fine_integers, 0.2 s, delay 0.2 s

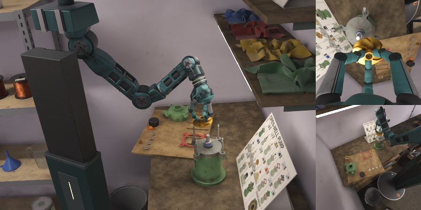R 237 -461 291, 1 1 -100, 46 89 1, 19, tips 0 -17 151, 17 10 152, -14 8 150. Base. Camera -928 -946 1041, 75 46 -47, 48 -87 -8
23742,-46094,29134,7444,30474,159,1863,0,-1718,15073,1721,994,15236,-1369,790,14981,0,0,0

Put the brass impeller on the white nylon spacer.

20867,-49541,28126,8404,30226,55,380,0,-27,14177,-778,-606,13535,433,-311,13876,-2,0,1
